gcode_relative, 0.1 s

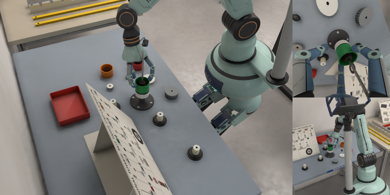R 428 32 887, -5 33 -94, -13 93 33, 66, tips 0 -46 147, 34 19 147, -34 19 147. Base. Camera 769 804 1712, -29 -61 -74, -91 41 2

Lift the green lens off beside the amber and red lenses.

G91 G1 X0.0 Y0.0 Z0.0 A0.0 B0.0 C0.0 S50.0
M100 (index) -1.4 -0.9 -0.9
M100 (middle) 1.6 -1.0 -0.9
